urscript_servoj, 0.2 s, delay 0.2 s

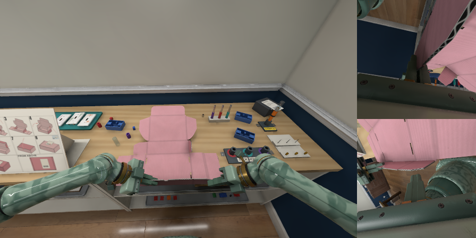R joints 9 55 -31 131 91 -69 64, 315 -137 71, 8 69 -72, 0 -72 -69, 0. L joints 40 55 -67 123 90 -52 154, 335 91 51, 2 -71 -70, 100 0 2, 3. Torso joints 329. Base. Head -2 43. Camera 151 -3 571, 73 -3 -68, -3 -100 0
servoj([0.1598, 0.9600, -0.5488, 2.2915, 1.5911, -1.1974, 1.1213]) # right
rq_move(255) # right
servoj([0.6968, 0.9612, -1.1772, 2.1397, 1.5663, -0.9117, 2.6939]) # left
rq_move(249) # left
set_torso([0.329])
set_base([0.000, 0.000, 0.0000])
set_head([-0.0345, 0.7522])

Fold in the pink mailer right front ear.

servoj([0.2598, 0.8388, -0.6330, 2.0881, 1.5987, -1.2420, 1.0302]) # right
servoj([0.6978, 0.9593, -1.1785, 2.1340, 1.5753, -0.9135, 2.6892]) # left
rq_move(255) # left
set_base([0.000, 0.000, -0.0002])
set_head([-0.0316, 0.7521])
